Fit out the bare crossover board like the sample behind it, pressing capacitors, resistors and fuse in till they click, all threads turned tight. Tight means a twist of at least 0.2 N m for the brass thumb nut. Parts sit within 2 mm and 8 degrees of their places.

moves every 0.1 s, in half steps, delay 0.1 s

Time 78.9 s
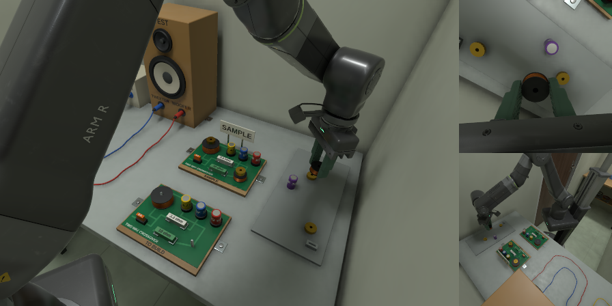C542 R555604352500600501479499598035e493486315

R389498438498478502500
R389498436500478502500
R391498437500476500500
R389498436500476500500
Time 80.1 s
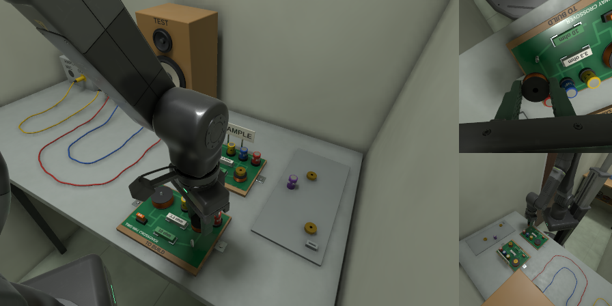C542 R489610315500600500436500577035e462465301

R493534494
R500518498
hold
hold
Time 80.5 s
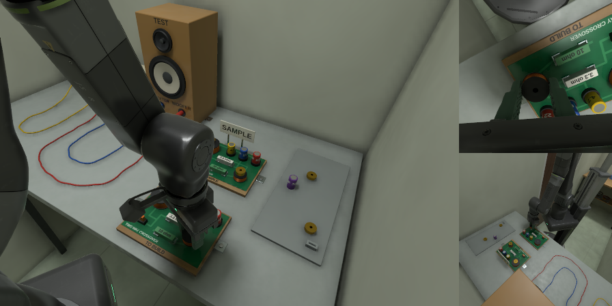C542 R488616314500600500435500576035e464468307

hold
R500504500
R500508502
R500512502
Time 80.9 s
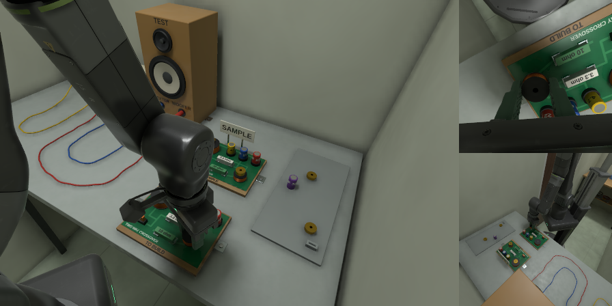C542 R488616314500600500435500576035e465468307

R500516500
R500518498
R498516498
R498516498
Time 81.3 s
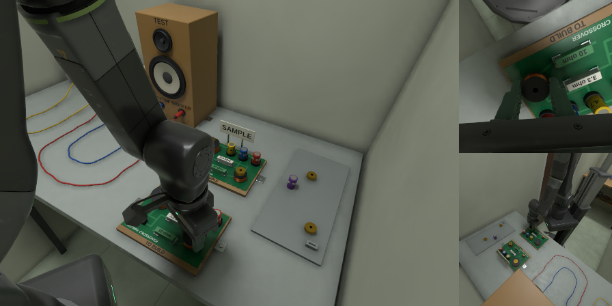C542 R488620315500600500435500576035e467471311

R500516498
R500514498
R500510500
hold
